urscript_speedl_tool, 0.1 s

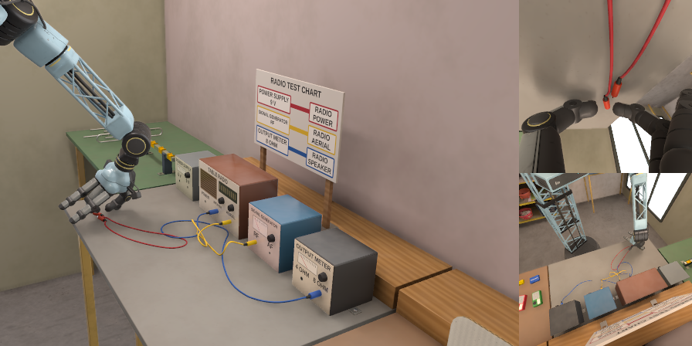R -472 659 1453, -46 88 12, -57 -20 -79, 23, tips 0 -24 158, 30 123 159, 0 22 160, -30 123 159. Camera 680, 1 34 94, 100 -3 0

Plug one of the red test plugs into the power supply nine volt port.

speedl(in_tool([0.000, 0.000, 0.000, 0.00, 0.00, 0.00]), a=5)
rq_move(218)
set_thumb([0.000, 0.012, -0.001])
set_index([0.000, 0.000, 0.000])
set_middle([0.000, 0.000, 0.000])
set_ring([0.000, 0.000, 0.000])
